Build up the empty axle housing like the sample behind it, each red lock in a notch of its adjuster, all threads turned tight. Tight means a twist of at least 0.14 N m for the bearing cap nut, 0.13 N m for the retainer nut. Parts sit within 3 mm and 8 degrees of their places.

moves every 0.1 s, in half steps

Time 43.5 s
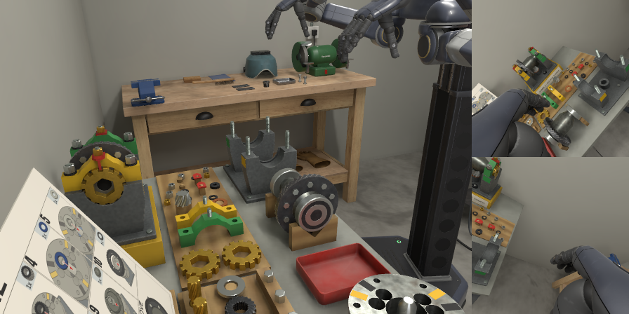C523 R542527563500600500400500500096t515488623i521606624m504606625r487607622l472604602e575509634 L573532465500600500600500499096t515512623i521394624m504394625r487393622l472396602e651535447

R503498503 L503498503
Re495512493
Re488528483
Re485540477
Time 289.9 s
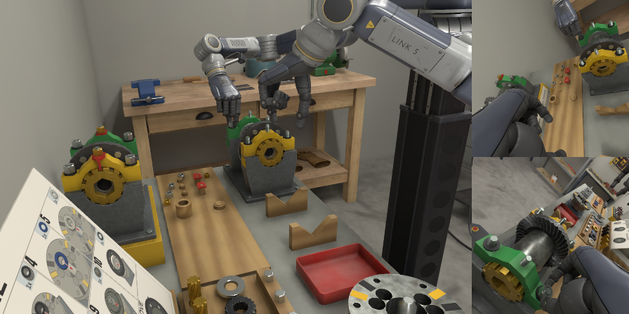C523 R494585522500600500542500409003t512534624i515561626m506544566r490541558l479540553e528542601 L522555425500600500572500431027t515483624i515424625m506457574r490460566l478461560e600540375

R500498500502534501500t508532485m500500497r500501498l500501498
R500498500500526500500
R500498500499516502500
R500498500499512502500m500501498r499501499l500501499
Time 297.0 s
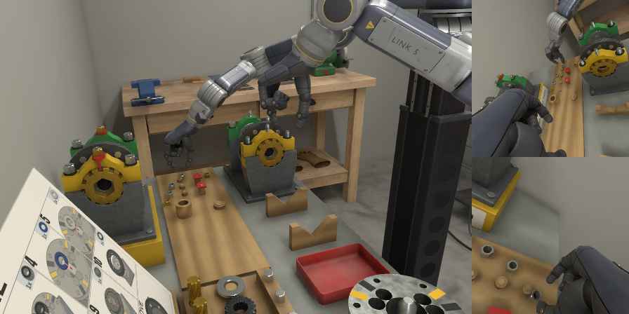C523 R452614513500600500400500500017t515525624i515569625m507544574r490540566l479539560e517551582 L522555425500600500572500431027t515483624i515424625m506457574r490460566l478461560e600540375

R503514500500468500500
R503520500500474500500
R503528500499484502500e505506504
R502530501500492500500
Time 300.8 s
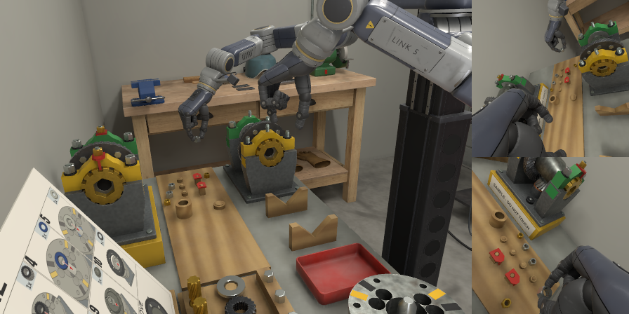C523 R468592516500600500422500437007t515531624i516560625m507545563r490542556l478542551e527533602 L522555425500600500572500431027t515483624i515424625m506457574r490460566l478461560e600540375

R564438517500462500500
R567442519498460499500
R570446519498460499500
R571448517500462497500e535490527
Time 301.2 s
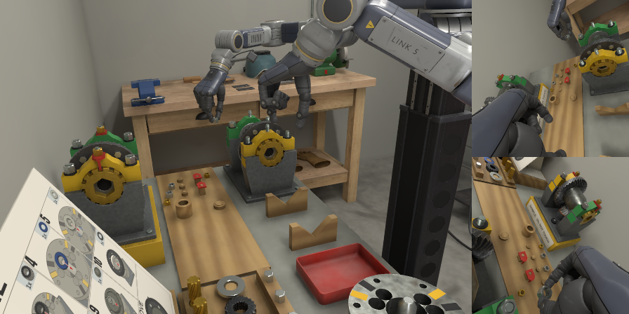C523 R482579520499600500444499417007t515531624i516560625m507545563r490542556l478542551e536530610 L522555425500600500572500431027t515483624i515424625m506457574r490460566l478461560e600540375

R573452519501462498500e533492522
R574456520500462500500e536496522
R579462521498462499500e537502521
R580466522500462497500
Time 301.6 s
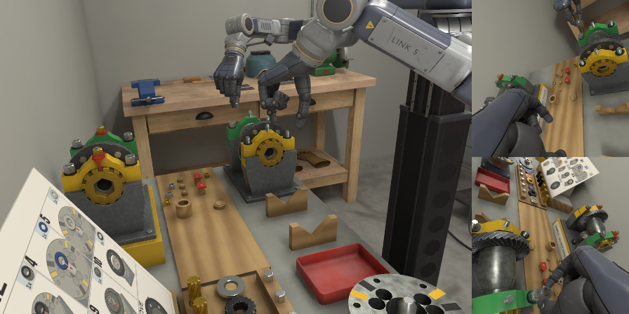C523 R499569524499600500470499405007t515531624i516560625m507545563r490542556l478542551e545528615 L522555425500600500572500431027t515483624i515424625m506457574r490460566l478461560e600540375

R583478522501460498500
R585492523501460498500e535520514
R576516521500462497500e535528511
R563544515500464497500e529540509
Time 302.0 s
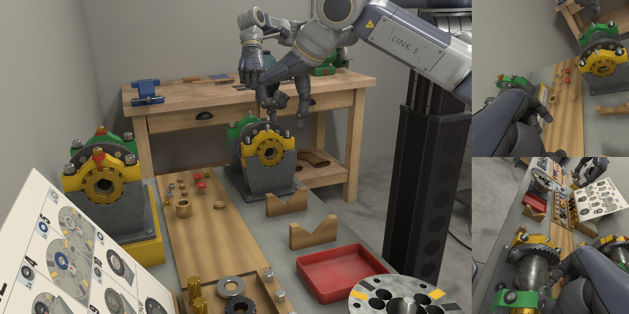C523 R514567528499600500496500400007t515531624i516560625m507545563r490542556l478542551e553533619 L522555425500600500572500431027t515483624i515424625m506457574r490460566l478461560e600540375

R542558512500468500500e515542497
R521552507500474500500e502534494
R509534502501484498500
R503514500501492498500
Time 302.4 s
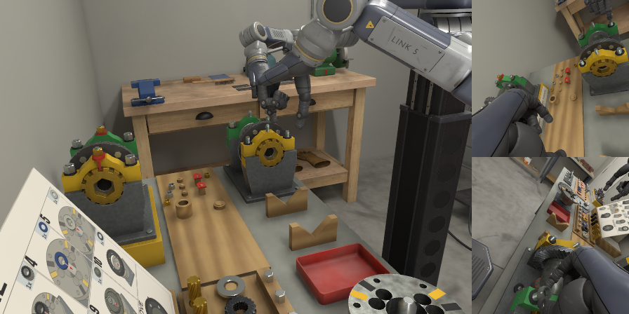C523 R522579530500600500519500402007t515531624i516560625m507545563r490542556l478542551e556540618 L522555425500600500572500431027t515483624i515424625m506457574r490460566l478461560e599540375

R502502501500498500500
hold
hold
R500504500
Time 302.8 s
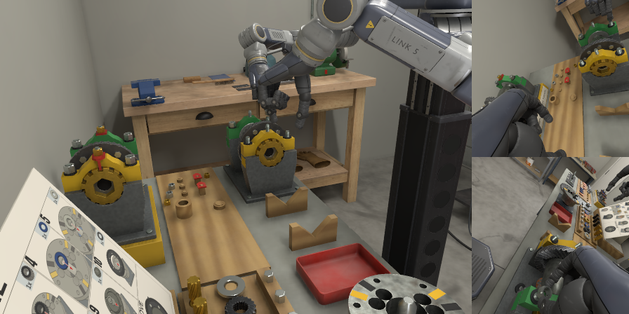C523 R522579530500600500520500402007t515531624i516560625m507545563r490542556l478542551e555540618 L522555425500600500572500431027t515483624i515424625m506457574r490460566l478461560e600540375

R498510499
R500514500
R503516500
hold
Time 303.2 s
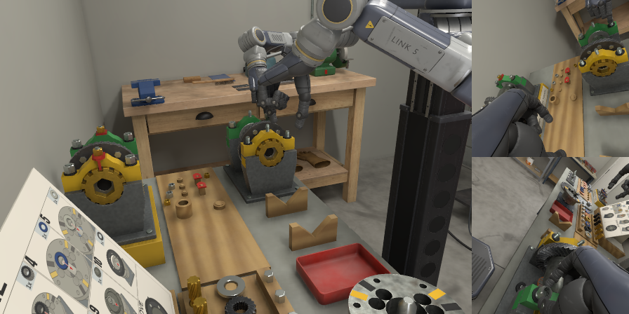C523 R522582530500600500520500402007t515531624i516560625m507545563r490542556l478542551e556542618 L522555425500600500572500431027t515483624i515424625m506457574r490460566l478461560e600540375

hold
hold
R502500501t501505499i501495499
Rt501500500i500499500
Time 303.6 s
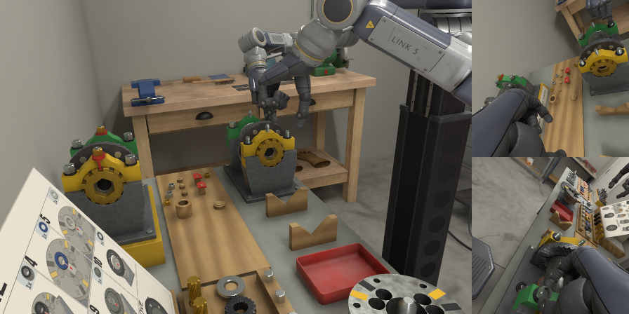C523 R522583530500600500520500402007t515531624i516560625m507545563r490542556l478542551e556542618 L522555425500600500572500431027t515483624i515424625m506457574r490460566l478461560e600540375

Rt500498500i500501500
Rt500498500i500502500
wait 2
Ri500501500m500500502r500499502l500499501
Ri500502499m500498504r500499504l500498504
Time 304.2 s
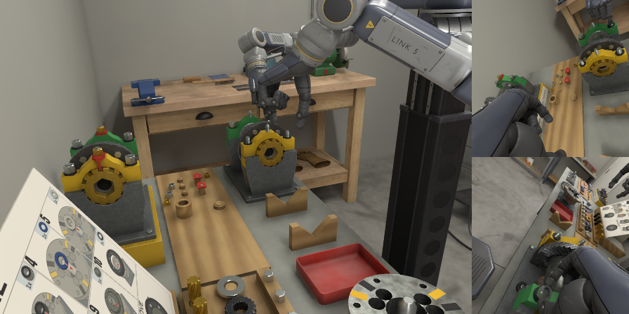C523 R522583530500600500520500402011t515529624i516564626m507545564r490542557l478541551e556542618 L522555425500600500572500431027t515483624i515424625m506457574r490460566l478461560e600540375

R508498509500494500500m499499507l501498506
R516500524500484500500m499500505r500499506l501500504
R502500523500480500500m500500503l501500502
R469500503500486500500i500497500m500500502r500499504l500500502e464492491
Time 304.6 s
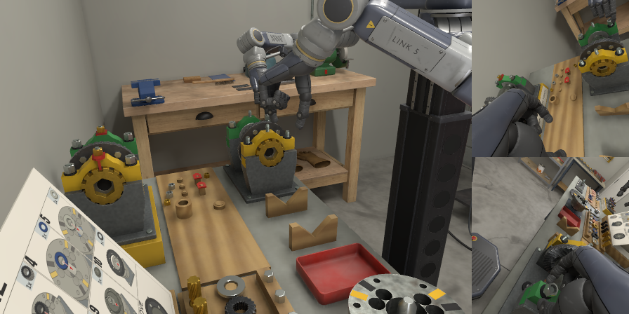C523 R523583533500600500529500404012t515529624i516568625m506544570r490540563l478540556e557543618 L522555425500600500572500431027t515483624i515424625m506457574r490460566l478461560e600540375

R461500481m500500502r500500502
R481500463i499493499m500500502
R517500470i500493499m500500502l501500501
R548500496i500499500m500500502r500500501
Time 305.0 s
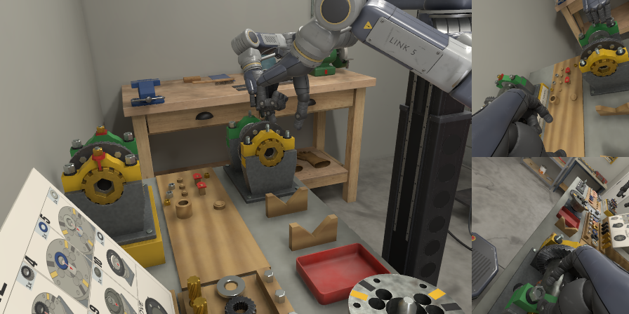C523 R520583528500600500531500405012t513527624i515564625m506544573r490540565l478540558e549542615 L521555425500600500572500431027t515483624i515424625m506457574r490460566l478461560e599540375

R546498523
R525498539l500499501e543500514
R487498531i500501500e515492507
R454500506m500500501
